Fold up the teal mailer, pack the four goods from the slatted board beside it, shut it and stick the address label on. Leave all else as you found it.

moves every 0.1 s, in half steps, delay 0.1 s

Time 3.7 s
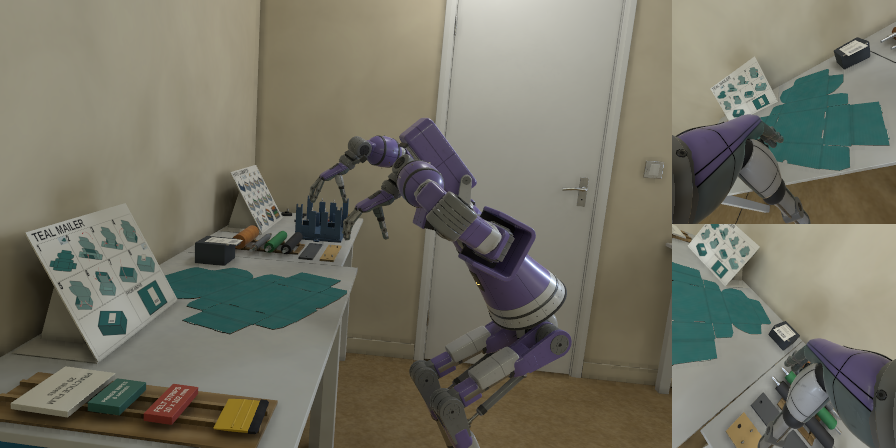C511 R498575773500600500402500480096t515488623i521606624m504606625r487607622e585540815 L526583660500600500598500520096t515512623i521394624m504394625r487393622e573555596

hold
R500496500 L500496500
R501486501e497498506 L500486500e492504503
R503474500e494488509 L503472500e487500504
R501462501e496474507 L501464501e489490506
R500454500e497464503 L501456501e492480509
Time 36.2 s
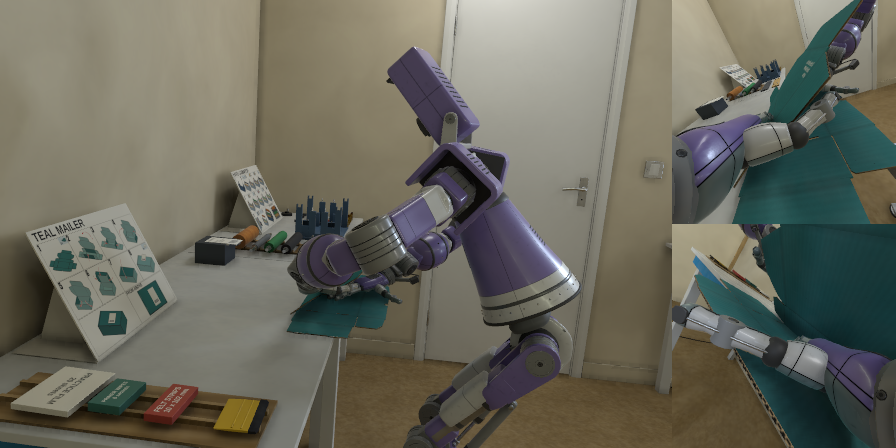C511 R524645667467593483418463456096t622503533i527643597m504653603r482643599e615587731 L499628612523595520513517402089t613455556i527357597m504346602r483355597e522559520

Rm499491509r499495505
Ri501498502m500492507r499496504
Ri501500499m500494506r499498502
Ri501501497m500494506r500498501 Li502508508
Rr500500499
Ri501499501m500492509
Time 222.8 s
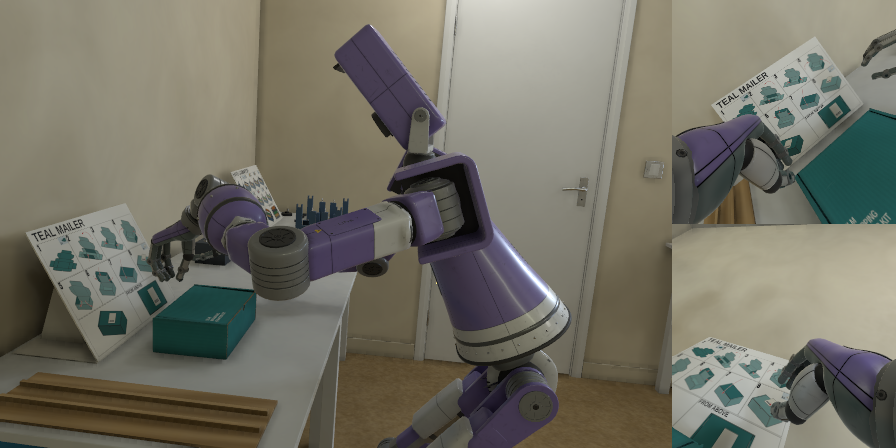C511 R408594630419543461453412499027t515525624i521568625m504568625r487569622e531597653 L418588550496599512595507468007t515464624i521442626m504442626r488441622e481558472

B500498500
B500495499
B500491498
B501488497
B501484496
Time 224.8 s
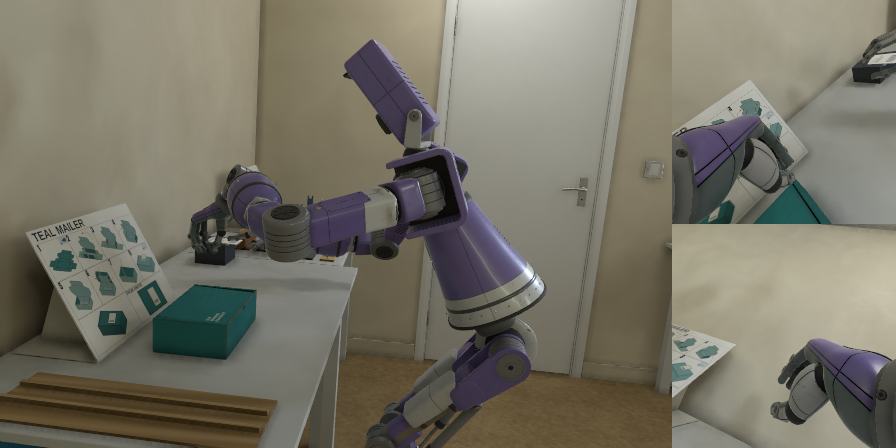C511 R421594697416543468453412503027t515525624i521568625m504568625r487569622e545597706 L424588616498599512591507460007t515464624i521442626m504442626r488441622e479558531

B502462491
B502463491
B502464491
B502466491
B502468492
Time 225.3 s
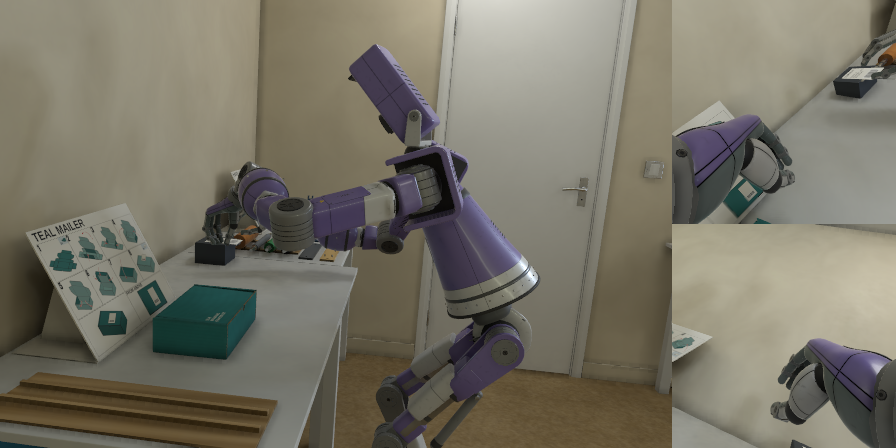C511 R427594721415543471453412505027t515525624i521568625m504568625r487569622e551597727 L427588641498599512590507457007t515464624i521442626m504442626r488441622e480558554

B502470493
B502474494
B501476494
B501479495
B501481495
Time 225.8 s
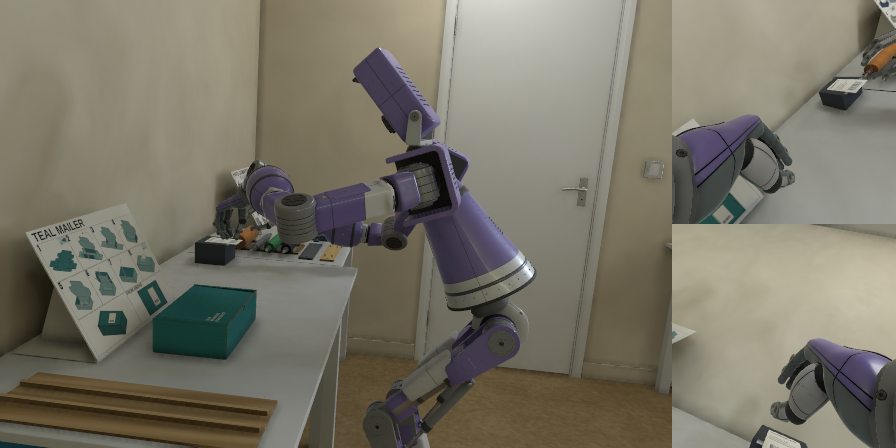C511 R432594739414543473454412506027t515525624i521568625m504568625r487569622e557597743 L430588659498599512589507455007t515464624i521442626m504442626r488441622e480558572

B501485496
B501489497
B501493498
B500496499
hold
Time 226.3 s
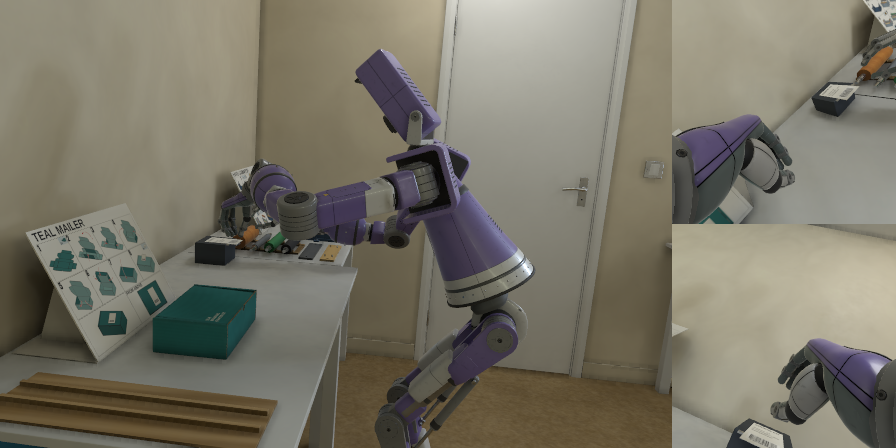C511 R435594747414543474454412507027t515525624i521568625m504568625r487569622e560597750 L432588667498599512588507454007t515464624i521442626m504442626r488441622e481558580

hold
hold
hold
hold
hold
R499530496
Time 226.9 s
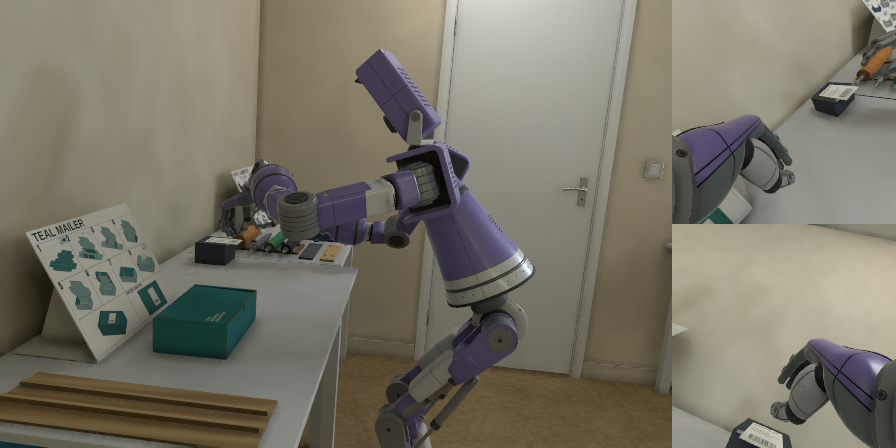C511 R435594747414543474454412507027t515525624i521568625m504568625r487569622e560597751 L432588667498599512588507453007t515464624i521442626m504442626r488441622e481558581

R496560493
R493572493
R489566497
R483554500
R479540502
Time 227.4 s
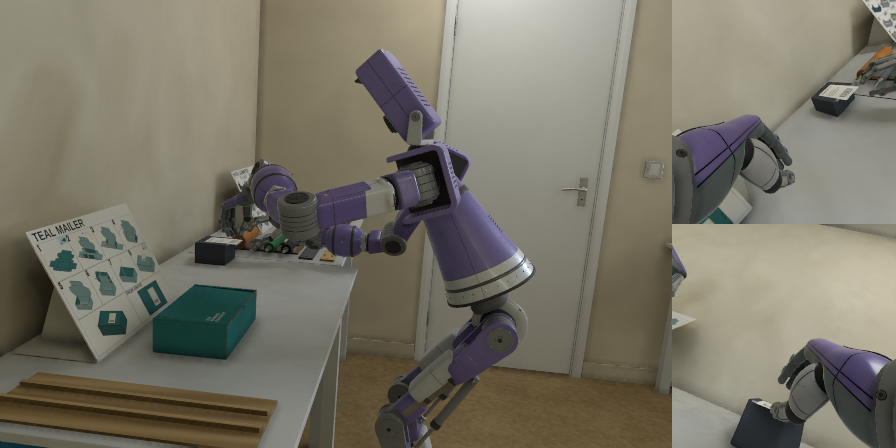C511 R433608746414543474454412507027t515525624i521568625m504568625r487569622e557602743 L432588667498599512588507454007t515464624i521442626m504442626r488441622e481558581

R484522502
hold
hold
R500500500
R497502500t500503500i500497500m500497500r500497500
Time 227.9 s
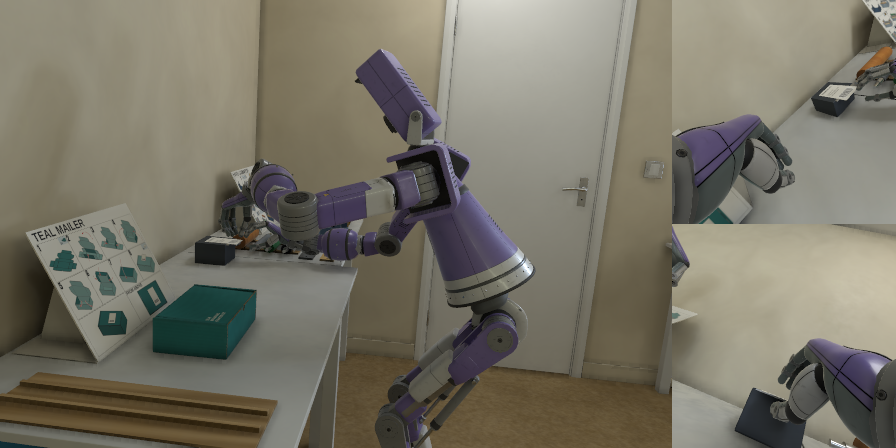C511 R431612747414543474454412507027t515525624i521568625m504568625r487569622e552602739 L432588667498599512588507453007t515464624i521442626m504442626r488441622e481558581

R484506502500502500500t500505500i500495500m500495500r500494500
R470510505500504503500t500505500i500495500m500495500
R468508505t500505500i500495500m500495500r500494500
R469504503t500504500i500495500m500495500r500494500
R473500505t500504500i500495500m500495500r500494500
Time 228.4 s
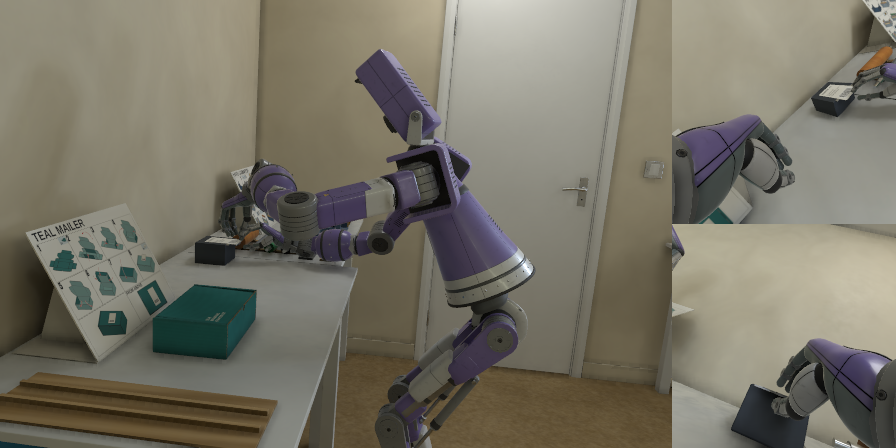C511 R425614747413542476455411507015t515532624i521562625m504562625r487562622e545600737 L432588667498599512588507454007t515464624i521442626m504442626r488441622e481558581

R475498503t500505500i500495500m500495500r500494500
R484500502t500505500i500494500m500495500r500497500
Rt500505500i500494500m500495500r500500499
Rt500505500i500494500m500495500
Rt501508497i500496498m500497498r500498499
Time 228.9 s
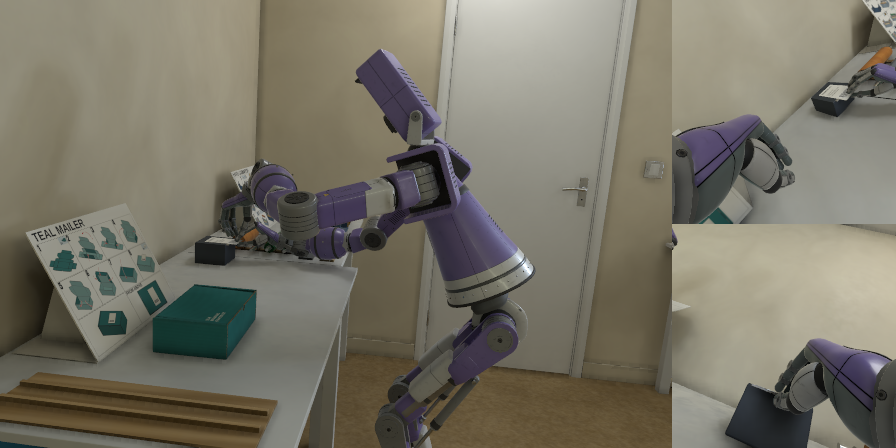C511 R421613748413542476455411507002t515537625i521553626m504556626r487557622e539597736 L432588667498599512588507453007t515464624i521442626m504442626r488441622e481558581

Rt503524490i499488494m501493496
Rt505537479i498481489m501488493r501496498
Rt505538477i498478487m501486492r501494498
Rt505536478i498477487m500485492
Rt505535479
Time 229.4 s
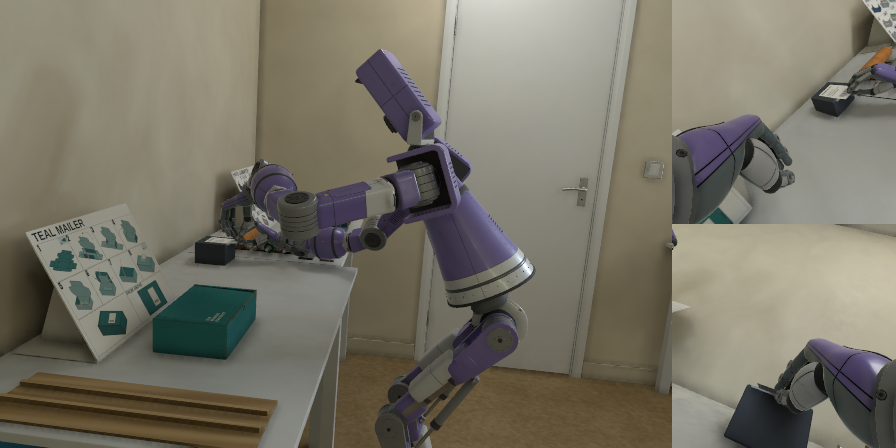C511 R421613748412542476456411507000t515543623i521552625m505555625r488556621e539597736 L432588667498599512588507454007t515464624i521442626m504442626r488441622e481558581

R499508501
Rr501495498
Rr501495498
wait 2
R506500503
R513486501
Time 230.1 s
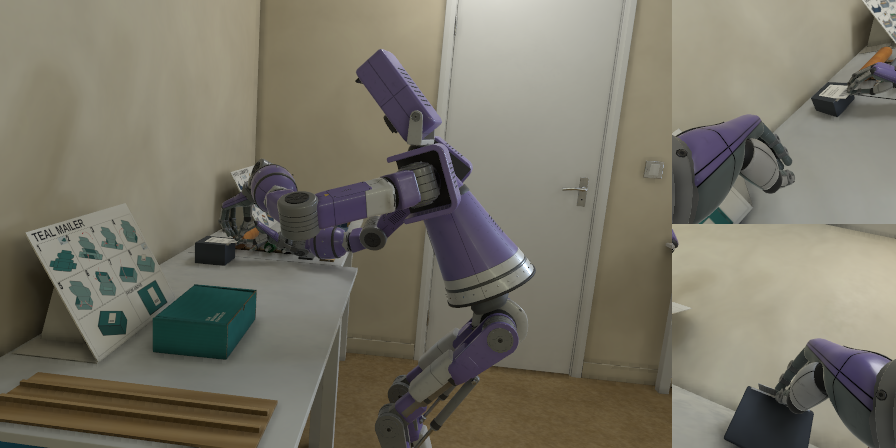C511 R421612748412541476456410506000t514542623i520551624m500555625r488555621e539597736 L432588667498599512588507454007t515464624i521442626m504442626r488441622e481558581

R518470501
R525456500
R521442498500500500500t505531483i499477488m504489494
R517436497t503524488i499480490m504492495r500500501
R518432496500500503500
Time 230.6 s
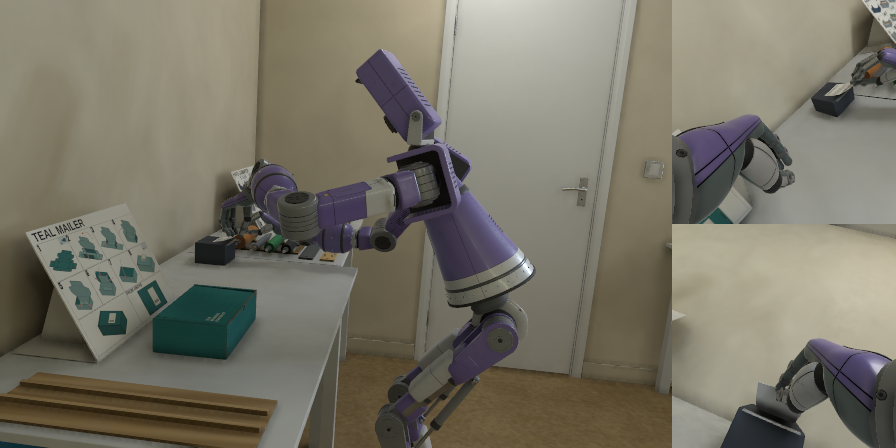C511 R425602748413542476455411507000t516544622i520553625m503553625r488550619e548599741 L432588667498599512588507453007t515464624i521442626m504442626r488441622e481558581

R521432495m500492496
R520430497t502522489r500499500
R517436497500498503500t502525487i498479489m500491496r500498499
R511460497t503529484i498477487m501489494r500498499
Rt503528485i498477488
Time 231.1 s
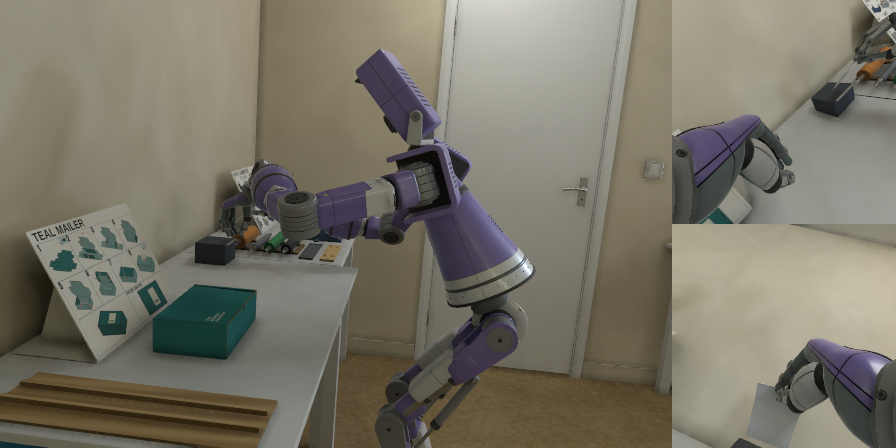C511 R430585747412541476456410507000t515544623i521553625m504553625r488550620e555594752 L432588667498599512588507453007t515464624i521442626m504442626r488441622e481558581

Rt502521490i498481491m501491496
hold
hold
B500502501
B499506503
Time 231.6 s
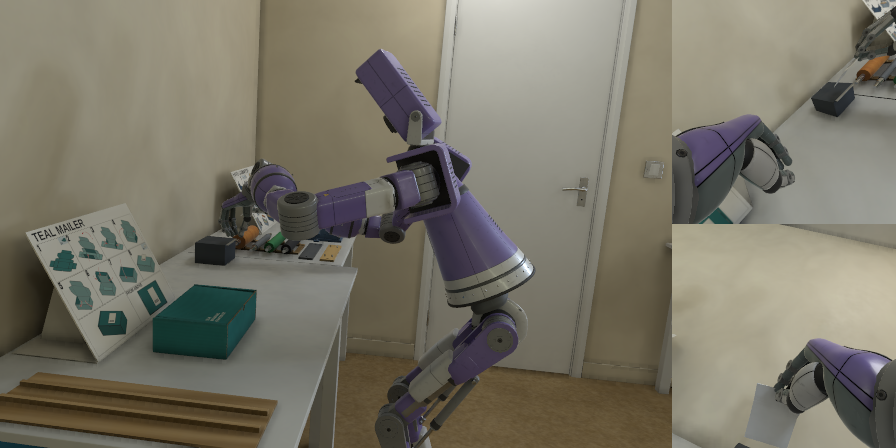C511 R430584746412541476457410507000t516543623i522552625m504553625r488549619e556593753 L432588667498599512588507454007t515464624i521442626m504442626r488441622e481558581

B498510505
B497514507
B497518509
B496522511
B495526512
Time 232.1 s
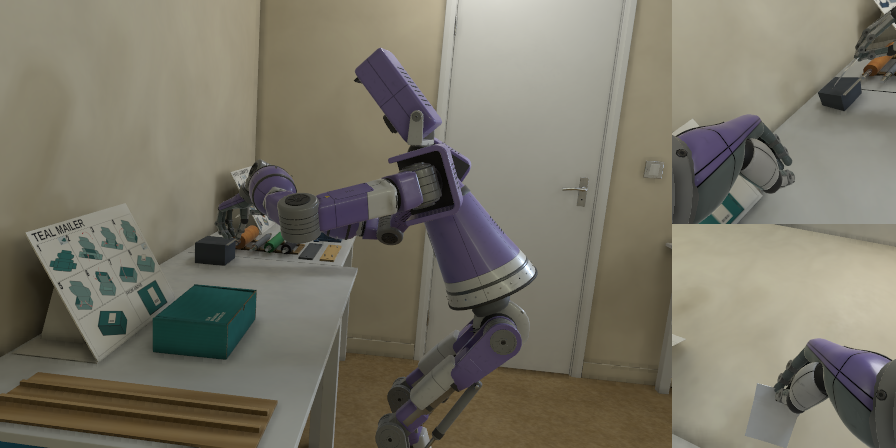C511 R427584736413541473457410506000t516543623i522552625m504553625r488549619e553593746 L431588657498599512589507456007t515464624i521442626m504442626r488441622e482558573

B495529514
B494531515
B494533517
B493535518
B493537518
